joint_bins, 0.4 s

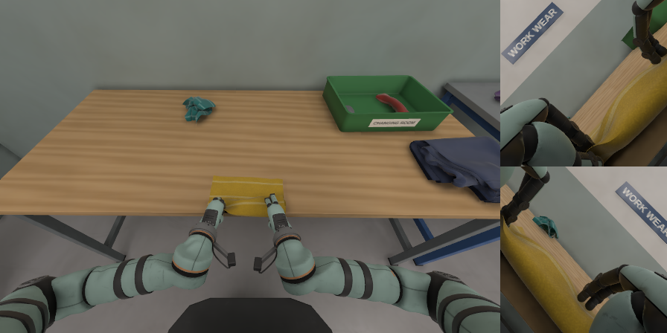R joints 29 35 -68 126 -8 -94 106, 408 -59 17, 54 7 -84, 83 12 55, 49, tips 13 9 105, 18 70 105, 3 70 105. L joints 27 40 -64 129 -8 -90 103, 415 84 23, 54 -8 -84, -83 12 -54, 0, tips 12 -30 106, 16 -43 106, 4 -43 107. Torso joints 225. Base. Head 0 42. Camera 151 0 544, 63 0 -77, 0 -100 0

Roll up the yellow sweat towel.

135 129 129 124 134 130 130 155 128 128 128 128 128 128 128 128 128 128 128 128 128 128 128 128 0 128 128 128 128 128 128 128 128 128 128 128 128 128 128 128
